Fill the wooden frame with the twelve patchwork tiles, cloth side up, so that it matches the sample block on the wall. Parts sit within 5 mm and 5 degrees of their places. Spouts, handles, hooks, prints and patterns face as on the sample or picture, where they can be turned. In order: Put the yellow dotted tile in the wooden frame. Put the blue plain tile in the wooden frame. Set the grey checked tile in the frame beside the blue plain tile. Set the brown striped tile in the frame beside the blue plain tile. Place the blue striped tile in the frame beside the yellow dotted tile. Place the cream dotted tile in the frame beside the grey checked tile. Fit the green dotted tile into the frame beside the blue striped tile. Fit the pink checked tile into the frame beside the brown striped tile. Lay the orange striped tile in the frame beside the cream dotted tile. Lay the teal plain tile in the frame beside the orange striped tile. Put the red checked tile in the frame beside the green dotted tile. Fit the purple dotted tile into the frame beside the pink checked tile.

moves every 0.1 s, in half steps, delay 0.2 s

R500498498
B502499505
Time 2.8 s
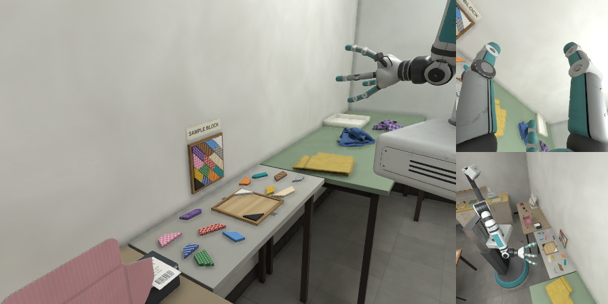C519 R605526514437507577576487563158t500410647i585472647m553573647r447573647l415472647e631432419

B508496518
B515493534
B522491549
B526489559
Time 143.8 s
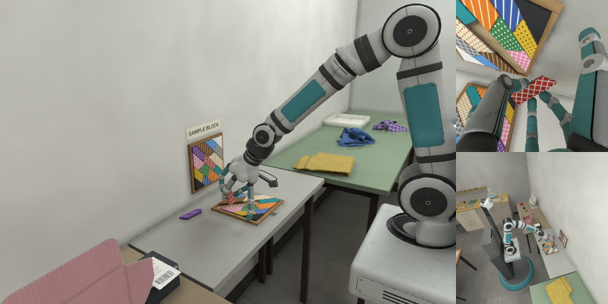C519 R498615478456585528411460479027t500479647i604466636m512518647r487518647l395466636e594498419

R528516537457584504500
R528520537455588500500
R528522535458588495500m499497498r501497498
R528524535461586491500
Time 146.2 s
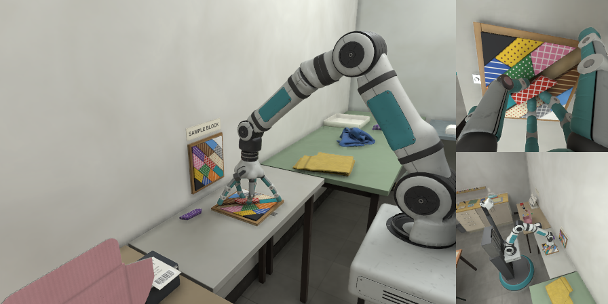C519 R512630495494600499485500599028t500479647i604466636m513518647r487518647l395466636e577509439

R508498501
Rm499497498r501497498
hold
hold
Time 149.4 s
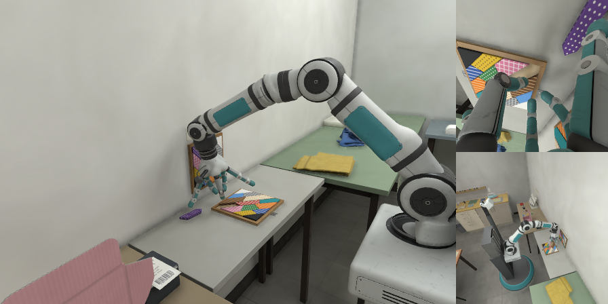C519 R488624495521597512480493598033t500476646i612464630m515520646r485520647l387463629e556522441

R504512501
R504518501t500496500
R504522501
R504520501
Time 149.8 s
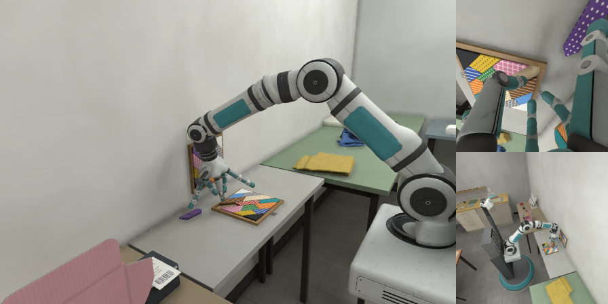C519 R488626495521597512480493598040t500472646i612464630m516523646r483523647l387463629e555523441

R504514501
R508506499
R515500497
R523498494
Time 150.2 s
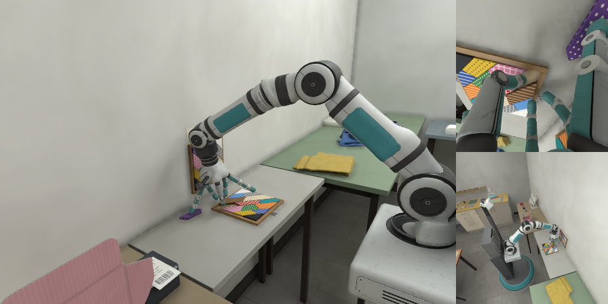C519 R489630495521597512480493598041t500471646i613464629m517523646r483523647l387463629e555524441

R528498493
R526498492
R519496493
R511486498500500502500i499500501
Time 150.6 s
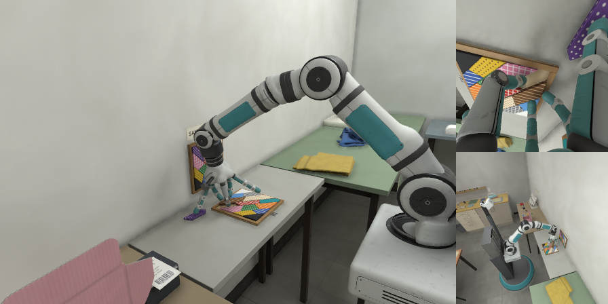C519 R494630494521597512480493598041t500471646i613464629m517523647r483523647l387463629e558521440

R504476501497500506500i501499499
R494464497492494513500i501500499
R479460490484486522500
R454474475482468523500
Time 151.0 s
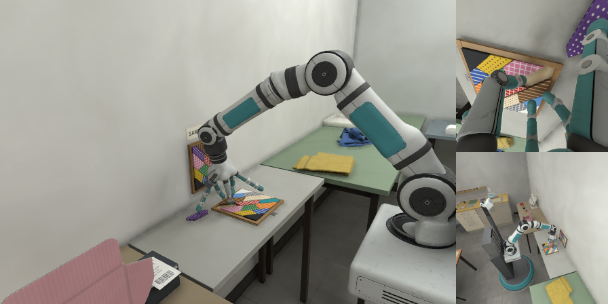C519 R494625493516598509478494597041t500471646i613463629m517523647r483523647l387463629e562517439

R425492462484450522500
R411512454490444512500
R414524456497444506500
R433524464500456502500
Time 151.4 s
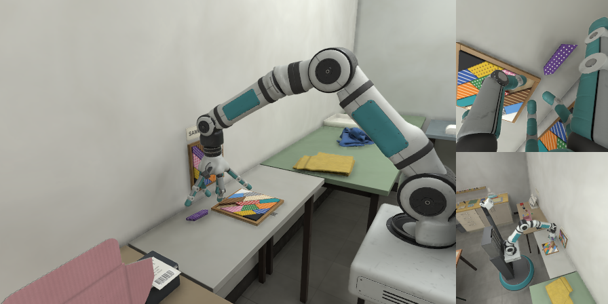C519 R479623486500600500448500585041t500471646i613464629m517523646r483523647l387463629e559519439

R456518476500470502500
R480508488500486502500
R496502497
hold
